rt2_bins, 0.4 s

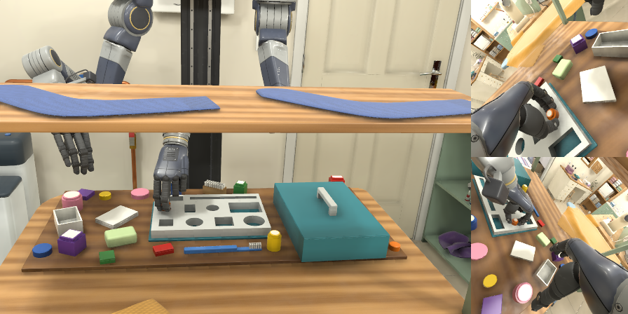R 458 -309 151, 0 0 -100, 82 58 0, 96, tips 15 -12 123, 21 106 124, 4 106 125, -13 107 122, -28 104 102. L 491 -106 51, 1 0 -100, -99 17 -1, 18, tips 16 -29 124, 24 -61 126, 6 -62 126, -11 -43 56, -22 -42 51. Base. Camera 1468 -67 541, -93 12 -35, 11 99 4

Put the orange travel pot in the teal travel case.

0 128 128 128 128 128 128 0 128 128 128 128 128 128 128 128 128 128 128 128 128 128 128 126 131 138 128 128 126 156 128 137 128 128 117 128 128 118 128 128 129 131 128 129 129 128 128 128
